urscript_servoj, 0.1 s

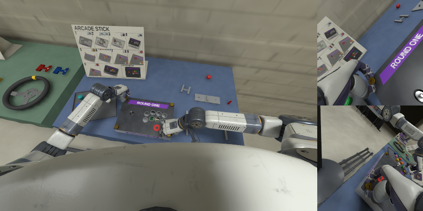R joints 33 50 -82 124 53 -45 -21, 274 -70 76, 0 0 -100, -1 100 0, 17, tips 14 32 124, 24 62 125, 6 64 125, -10 40 61, -21 39 55. L joints 16 34 -31 99 34 -58 5, 530 194 76, 0 1 -100, -89 45 1, 17, tips 15 -31 124, 24 -63 125, 6 -63 125, -10 -40 61, -21 -39 55. Torso joints 775. Base. Head -3 62. Camera 114 -3 728, 47 -2 -88, -5 -100 0
servoj([0.5804, 0.8766, -1.4394, 2.1557, 0.9175, -0.7769, -0.3680]) # right
rq_move(210) # right
set_thumb([0.014, 0.032, 0.124]) # right
set_index([0.024, 0.062, 0.125]) # right
set_middle([0.006, 0.064, 0.125]) # right
set_ring([-0.010, 0.040, 0.061]) # right
set_little([-0.021, 0.039, 0.055]) # right
servoj([0.2730, 0.5998, -0.5495, 1.7295, 0.5968, -1.0051, 0.0831]) # left
rq_move(210) # left
set_thumb([0.015, -0.031, 0.124]) # left
set_index([0.024, -0.063, 0.125]) # left
set_middle([0.006, -0.063, 0.125]) # left
set_ring([-0.010, -0.040, 0.061]) # left
set_little([-0.021, -0.039, 0.055]) # left
set_torso([0.775])
set_base([0.000, 0.000, 0.0000])
set_head([-0.0504, 1.0805])

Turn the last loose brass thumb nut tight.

servoj([0.2889, 0.8708, -1.2513, 2.2564, 0.3907, -0.8573, 0.2315]) # right
rq_move(250) # right
set_thumb([0.017, 0.047, 0.119]) # right
set_index([0.023, 0.054, 0.123]) # right
set_middle([0.006, 0.058, 0.123]) # right
set_ring([-0.010, 0.040, 0.059]) # right
set_little([-0.021, 0.039, 0.053]) # right
servoj([0.4269, 0.6898, -0.6761, 1.5785, 1.1071, -0.9614, -0.5375]) # left
rq_move(248) # left
set_thumb([0.017, -0.046, 0.119]) # left
set_index([0.023, -0.055, 0.123]) # left
set_middle([0.006, -0.055, 0.122]) # left
set_ring([-0.010, -0.040, 0.059]) # left
set_little([-0.021, -0.039, 0.054]) # left
